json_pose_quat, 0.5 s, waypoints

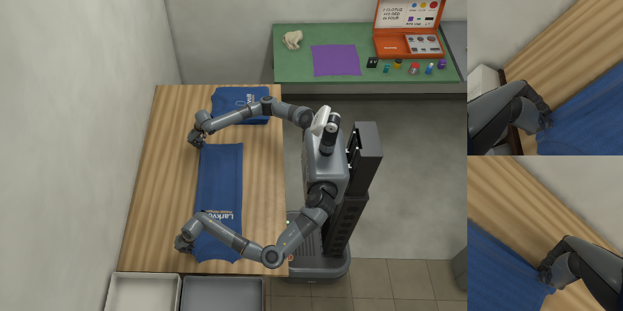R 659 -287 46, -30 0 -95, 95 1 -30, 0, tips 16 37 124, 24 51 125, 6 51 125, -13 48 121. L 655 294 45, -31 0 -95, -95 0 31, 0, tips 16 -35 124, 24 -51 125, 6 -51 125, -13 -48 121. Base. Camera 347 994 1758, 6 -58 -81, -100 -3 -5
{"right": {"position": [0.659, -0.287, 0.046], "rotation": [0.108, -0.696, -0.701, 0.109], "gripper": 0.000, "thumb": [0.016, 0.037, 0.124], "index": [0.024, 0.051, 0.125], "middle": [0.006, 0.051, 0.125], "ring": [-0.013, 0.048, 0.121]}, "left": {"position": [0.655, 0.294, 0.045], "rotation": [0.113, 0.697, -0.699, -0.112], "gripper": 0.000, "thumb": [0.016, -0.035, 0.124], "index": [0.024, -0.051, 0.125], "middle": [0.006, -0.051, 0.125], "ring": [-0.013, -0.048, 0.121]}, "base": [0.000, 0.000, 0.000]}

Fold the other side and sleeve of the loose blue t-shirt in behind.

{"right": {"position": [0.680, -0.286, 0.036], "rotation": [0.106, -0.697, -0.701, 0.109], "thumb": [0.020, 0.068, 0.110], "index": [0.022, 0.032, 0.116], "middle": [0.006, 0.041, 0.120], "ring": [-0.012, 0.048, 0.121]}, "left": {"position": [0.676, 0.294, 0.036], "rotation": [0.109, 0.698, -0.699, -0.111], "thumb": [0.020, -0.068, 0.110], "index": [0.022, -0.032, 0.116], "middle": [0.006, -0.041, 0.119]}}
